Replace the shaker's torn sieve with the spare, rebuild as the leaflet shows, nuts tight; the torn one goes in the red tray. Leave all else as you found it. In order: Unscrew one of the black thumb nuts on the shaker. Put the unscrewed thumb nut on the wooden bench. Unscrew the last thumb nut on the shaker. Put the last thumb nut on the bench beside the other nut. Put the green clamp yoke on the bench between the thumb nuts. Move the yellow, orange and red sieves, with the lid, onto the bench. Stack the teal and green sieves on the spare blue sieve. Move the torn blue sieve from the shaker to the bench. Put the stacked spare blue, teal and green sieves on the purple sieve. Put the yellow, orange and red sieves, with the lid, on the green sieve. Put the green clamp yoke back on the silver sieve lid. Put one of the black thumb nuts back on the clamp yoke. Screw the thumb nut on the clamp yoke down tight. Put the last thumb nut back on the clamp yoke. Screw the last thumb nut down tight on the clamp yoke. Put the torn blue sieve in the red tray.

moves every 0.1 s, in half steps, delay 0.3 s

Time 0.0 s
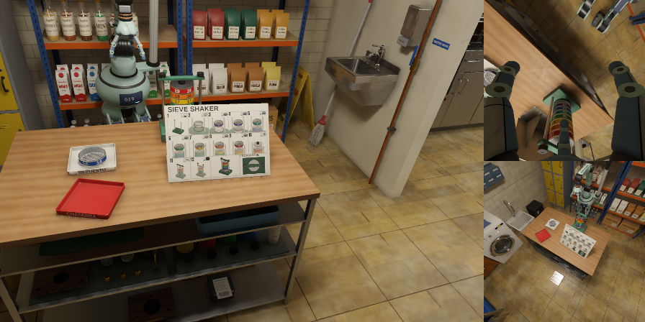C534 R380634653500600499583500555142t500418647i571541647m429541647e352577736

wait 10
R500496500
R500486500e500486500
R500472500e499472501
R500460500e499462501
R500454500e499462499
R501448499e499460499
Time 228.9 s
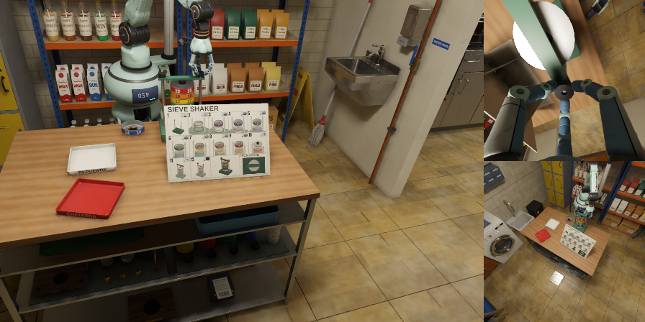C534 R466637622500600500574500568026t500479646i518511646m482511646e405545676

R500500500500618500500
R500500500500616500500
R500500500499616501500
R500500500499616501500
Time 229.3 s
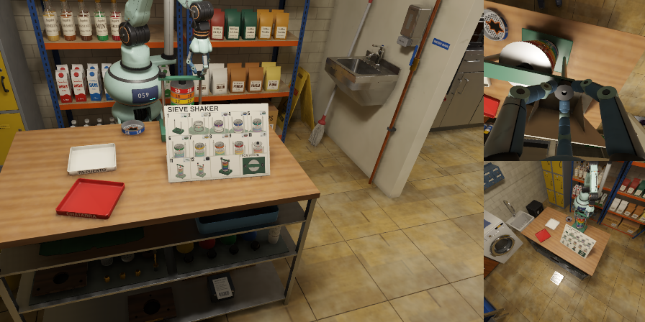C534 R466637622500600500599500486026t500479646i518511646m482511646e405545676

R500500500500616500500
R500500500500616500500
R500500500500616500500
R499500501500616500500
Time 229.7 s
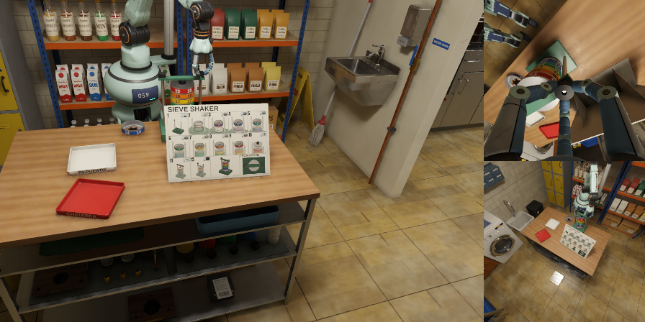C534 R466637622500600500552500414026t500479646i518511646m482511646e406545676

R499500501499614501500
R499500501499616501500
R499500501500616500500
R499500501500616500500t500513495i485489492m514488492
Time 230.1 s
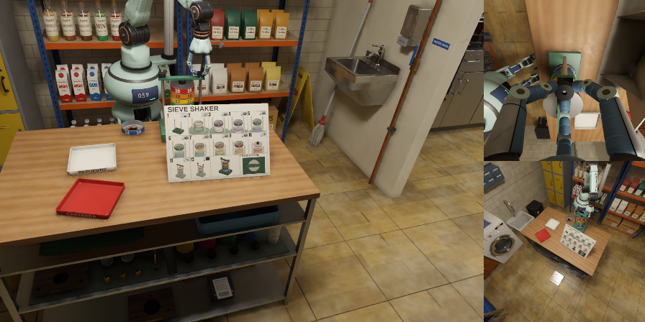C534 R466637622500600500466500406026t500479646i518511646m482511646e405545676

R499500501499618501500
R499500501499614501500
R501500501499616501500
R501500501500608500500
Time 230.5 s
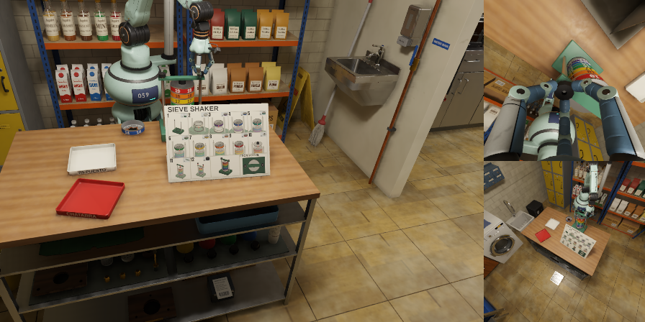C534 R466637622500600500406500466026t500479647i518510646m482511646e405545676

R501500501500568500500
R500500500500524500500
hold
hold
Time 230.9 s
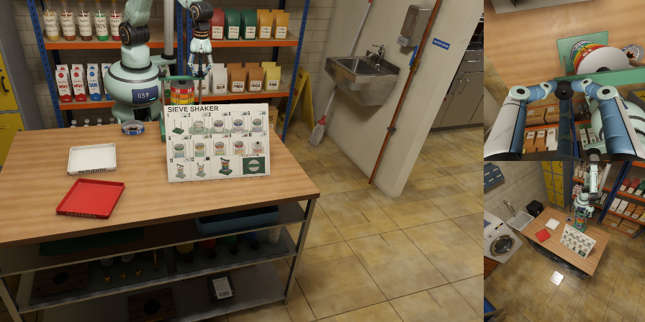C534 R466637622500600500411500545026t500479647i518510646m482510646e405545676

R501500501500496500500t500510495i489492494m510491494
R501500501500494500500t500504499i496497499m504497499
R500500500501492501500t500499500i501500500m499501500
R500500500501482501500t500497500i503501500m497502500
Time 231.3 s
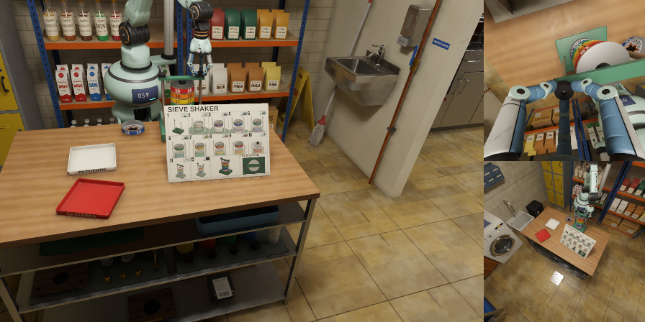C534 R466637622500600500413500549026t500479647i518510646m482510646e405545676

R501500501500444500500t500495500i504502500m496503500
R500500500500404500500t500495500i505503500m495503500
R500500500500388500500t500497500i503502500m497502500
R500500500501386499500
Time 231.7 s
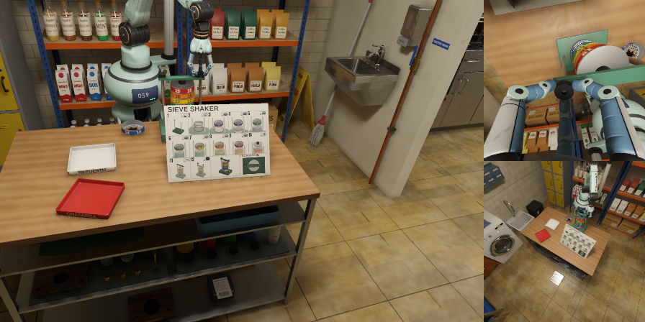C534 R466637622500600500407500536031t500476647i520511647m480512646e405545676

R500500500501386499500
R500500500501384499500
R500500500500384500500
R500500500500386500500
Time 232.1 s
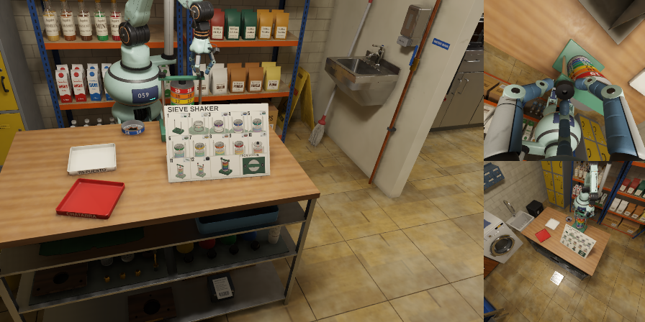C534 R466637622500600500411500454039t500472647i524513647m476514646e405545676

R500500500501386499500
R500500500501386499500
R500500500500384500500
R500500500500382500500
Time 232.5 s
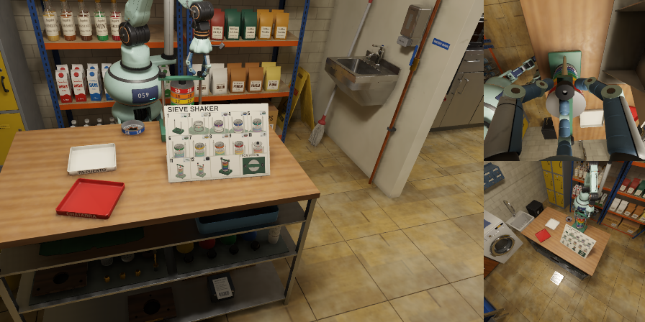C534 R466637622500600500480500402039t500472647i524514647m476514646e405545676

R500500500500382500500
R500500500500386500500
R500500500501386501500
R500500500501386501500
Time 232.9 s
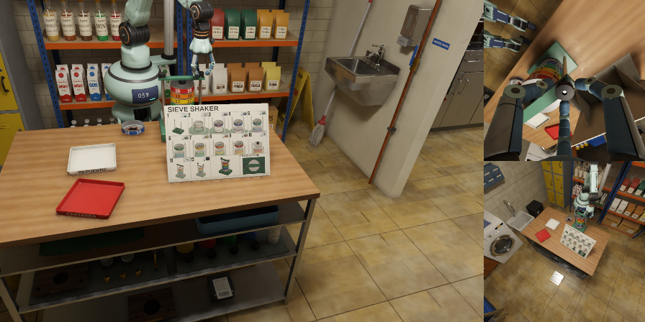C534 R466637622500600500563500423039t500472647i524514647m476514646e405545676

R500500500501382499500
R500500500501384499500
R500500500500384500500
R500500500500384500500
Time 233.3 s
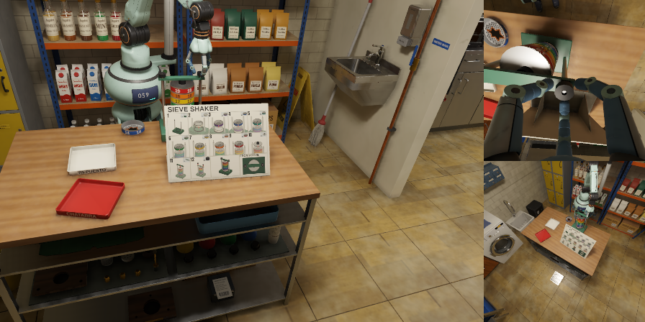C534 R466637622500600500600500499039t500472647i524514647m476514646e405545676

R500500500500386500500
R500500500500382500500
R500500500501386499500
R500500500501386499500
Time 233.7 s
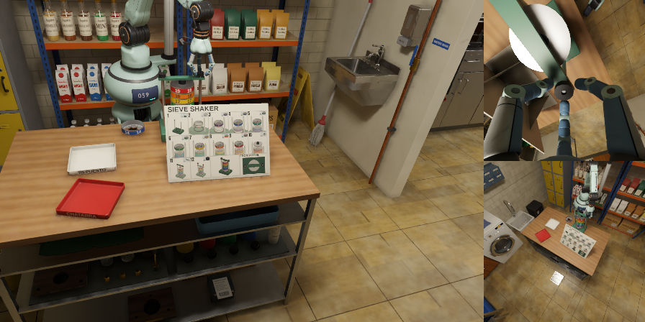C534 R466637622500600500563500577039t500472647i524514647m476514646e405545676

R500500500500386500500
R500500500500394500500
R500500500500434500500
hold
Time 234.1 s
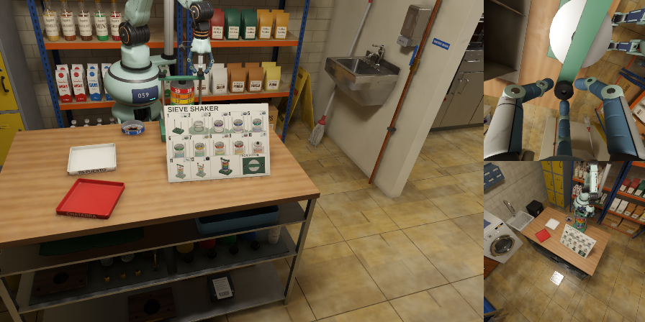C534 R466637622500600500480500598039t500472647i524514647m476514646e405545676

R500500500500496500500
hold
hold
R500500500500504500500t500506500i496498500m504498500
